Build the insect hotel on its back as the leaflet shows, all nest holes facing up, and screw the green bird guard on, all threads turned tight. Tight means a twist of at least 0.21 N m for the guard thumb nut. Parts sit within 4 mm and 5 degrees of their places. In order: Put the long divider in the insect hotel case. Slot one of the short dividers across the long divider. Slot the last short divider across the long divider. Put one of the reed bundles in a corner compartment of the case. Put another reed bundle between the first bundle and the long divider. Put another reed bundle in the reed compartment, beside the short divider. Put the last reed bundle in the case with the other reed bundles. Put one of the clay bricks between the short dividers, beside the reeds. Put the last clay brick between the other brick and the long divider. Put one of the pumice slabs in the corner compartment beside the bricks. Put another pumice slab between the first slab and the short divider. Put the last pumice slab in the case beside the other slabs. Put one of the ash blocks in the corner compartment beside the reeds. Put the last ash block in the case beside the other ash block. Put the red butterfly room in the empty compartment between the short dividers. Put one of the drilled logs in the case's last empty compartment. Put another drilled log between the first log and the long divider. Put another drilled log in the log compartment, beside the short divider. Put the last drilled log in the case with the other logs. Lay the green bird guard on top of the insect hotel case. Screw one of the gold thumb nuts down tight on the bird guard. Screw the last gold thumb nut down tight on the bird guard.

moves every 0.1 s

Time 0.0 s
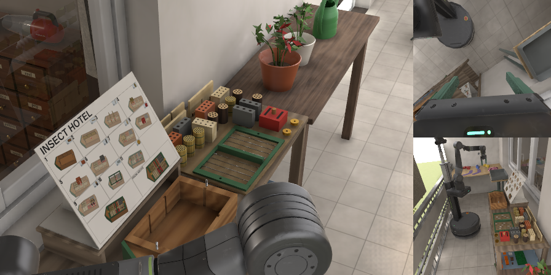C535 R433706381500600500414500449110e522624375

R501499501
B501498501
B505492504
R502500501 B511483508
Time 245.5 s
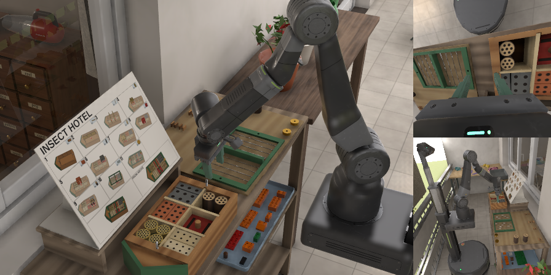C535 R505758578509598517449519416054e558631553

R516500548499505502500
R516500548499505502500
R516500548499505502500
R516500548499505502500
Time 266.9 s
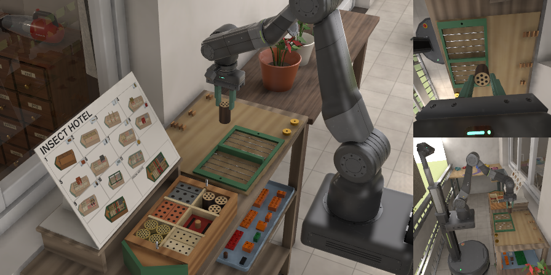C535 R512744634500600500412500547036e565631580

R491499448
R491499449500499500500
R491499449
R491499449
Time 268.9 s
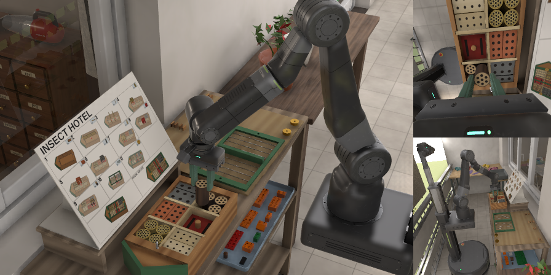C535 R496753550500600500411500545036e562630548

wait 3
R501500502
hold
hold
R501499501
hold
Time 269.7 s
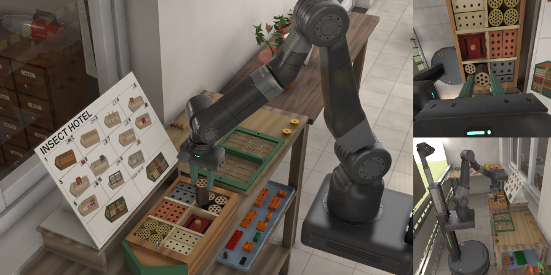C535 R496753551500600500411500545036e562630548

hold
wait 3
R501502501500500500506
R502505501
R502507501
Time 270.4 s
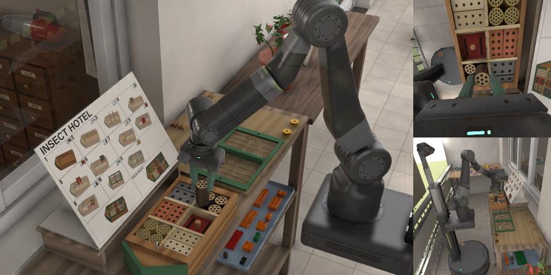C535 R496755551500600500411500545036e561630548

R501507500
R501508500
R501510500
R501515501
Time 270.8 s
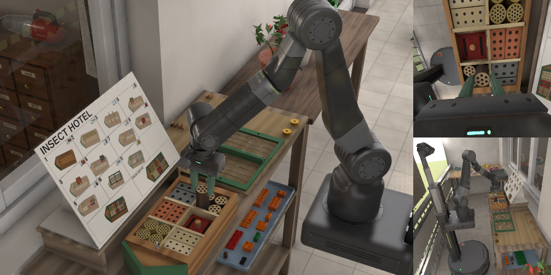C535 R496759551500600500411500545036e558631547

R501520501
R501521500
R501519500
R501513501
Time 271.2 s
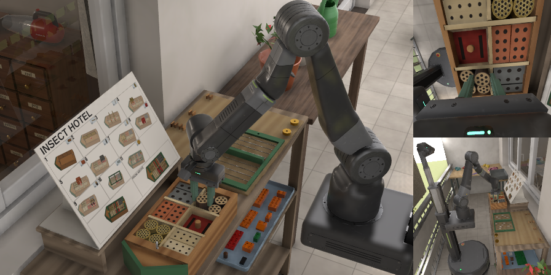C535 R496768551500600500411500545036e552635546

R501507501
hold
R501500500
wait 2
R501500500500500500511
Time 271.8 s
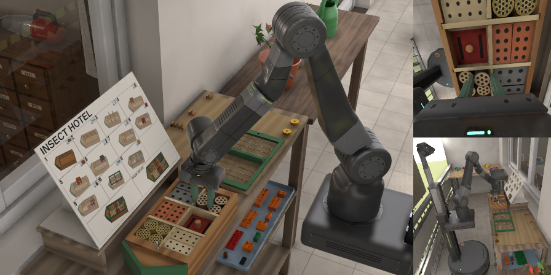C535 R496769551500600500411500545036e550636545

hold
hold
hold
hold
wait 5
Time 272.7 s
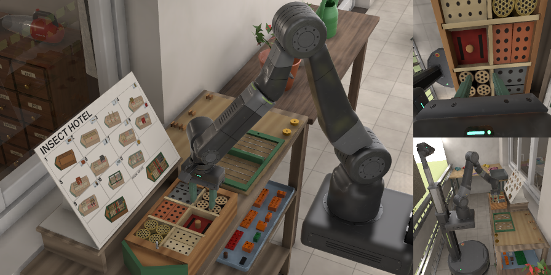C535 R496769551500600500411499545047e550636545

R501487500
R501475502500499500483
R506474513500493500500
R510480524500487500500
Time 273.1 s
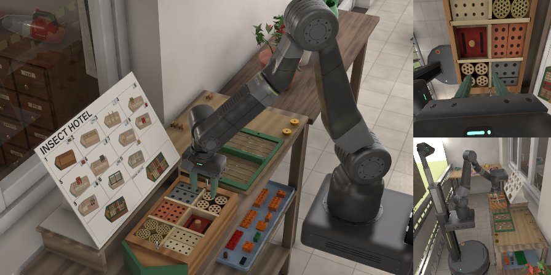C535 R497760555499600500408499538041e557632548

R512488529500484500500
R513496531500482500500
R513500532500482499500
R513500532500482499500
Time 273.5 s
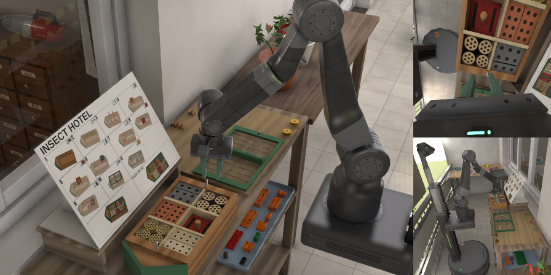C535 R502759567500600500401500516030e561630554

R513499532501482500500
R513499532501482500500
R513500531500482500500
R513500531500482500500
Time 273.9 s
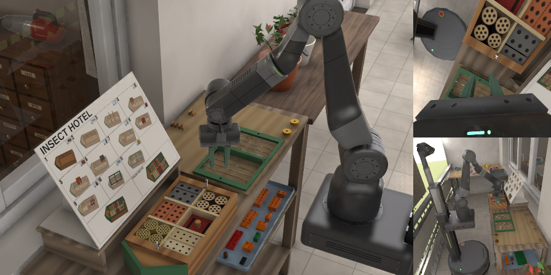C535 R507759581500600499401500488030e563629559

R513500532501481500500
R513499532501481500500
R513499531500482500500
R513500531500482500500
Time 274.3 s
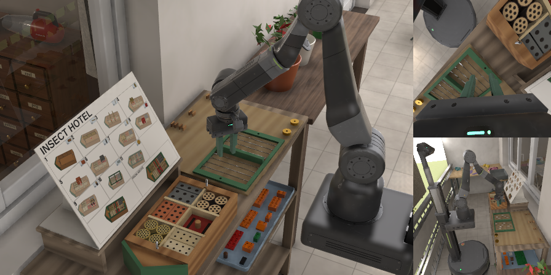C535 R514759596500600499409499457030e565629565

R513500531501482499500
R513499531501482499500
R513499531501482500500
R513500532500482500500
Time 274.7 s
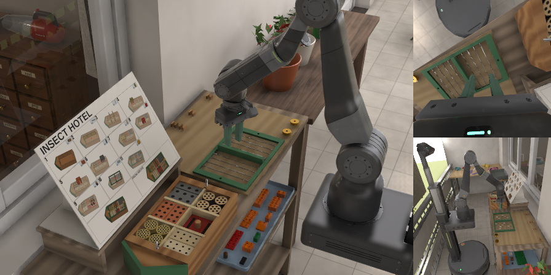C535 R519758610500600500425500434030e566629571

R513500531500482500500
R512501531501482500500
R512506530501482500500
R511514527500484500500
